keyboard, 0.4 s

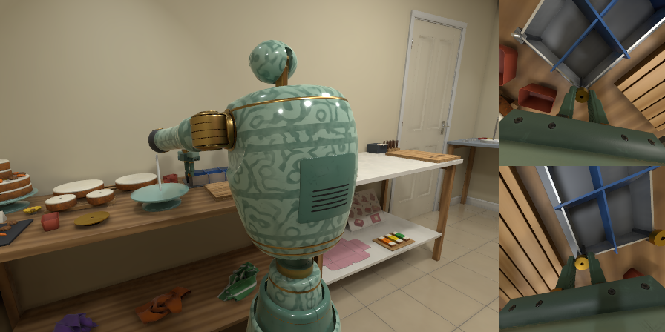R -60 301 1284, -2 100 0, -32 0 95, 23. L -316 301 1165, 0 100 -1, 84 -1 -54, 22. Base. Camera 1222, -1 22 97, 100 3 0

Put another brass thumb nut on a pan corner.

R> w1 k1 e47 x23 L> w1 e49 x22
